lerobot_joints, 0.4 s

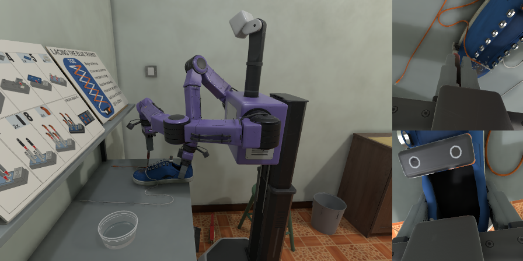R joints 137 -8 39 130 -91 -33 138, 347 -43 42, 28 1 -96, 0 -100 -1, 73. L joints 87 -4 94 63 -54 -114 -53, 509 -97 148, -4 0 -100, -38 92 1, 9. Torso joints 739. Base. Camera 321 885 567, -4 -95 -31, -100 4 2
{"right_j1.pos": 136.8, "right_j2.pos": -8.1, "right_j3.pos": 38.6, "right_j4.pos": 130.3, "right_j5.pos": -91.3, "right_j6.pos": -33.3, "right_j7.pos": 137.6, "right_grip.pos": 78, "left_j1.pos": 87.5, "left_j2.pos": -3.8, "left_j3.pos": 93.9, "left_j4.pos": 62.8, "left_j5.pos": -54.5, "left_j6.pos": -114.0, "left_j7.pos": -53.3, "left_grip.pos": 10, "t1.pos": 738.7, "forward.pos": 0.0, "left.pos": 0.0, "turn_left.pos": 0.0}

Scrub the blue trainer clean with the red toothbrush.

{"right_j1.pos": 136.1, "right_j2.pos": -8.5, "right_j3.pos": 38.0, "right_j4.pos": 129.4, "right_j5.pos": -90.2, "right_j6.pos": -33.3, "right_j7.pos": 137.0, "right_grip.pos": 67, "left_j1.pos": 86.5, "left_j2.pos": -6.0, "left_j3.pos": 95.3, "left_j4.pos": 59.4, "left_j5.pos": -49.6, "left_j6.pos": -121.3, "left_j7.pos": -66.3, "left_grip.pos": 0, "t1.pos": 737.7, "forward.pos": 0.1, "left.pos": 0.0, "turn_left.pos": 0.0}
